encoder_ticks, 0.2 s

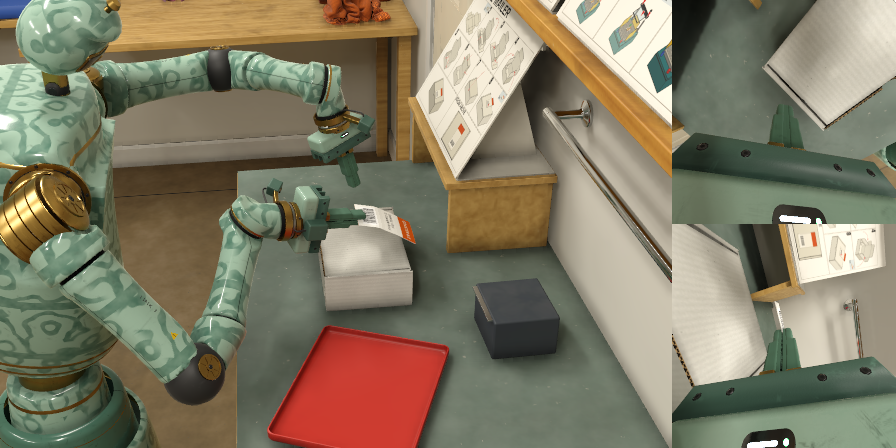R joints 46 19 -57 118 3 -79 -8, 580 -21 152, 95 25 -20, 21 -3 98, 0. L joints 96 33 -80 91 107 -107 27, 603 158 135, 26 -2 -97, -86 -45 -22, 0. Torso joints 246. Base. Camera 350 -1390 933, 12 86 -50, 99 -15 -3
2576,2263,1405,3391,2082,1150,1956,0,3144,2424,1140,3086,3269,835,2360,0,246,0,0,2048

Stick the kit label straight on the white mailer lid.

2542,2201,1365,3385,2019,1108,1976,0,3143,2424,1140,3085,3267,836,2359,0,247,0,0,2048
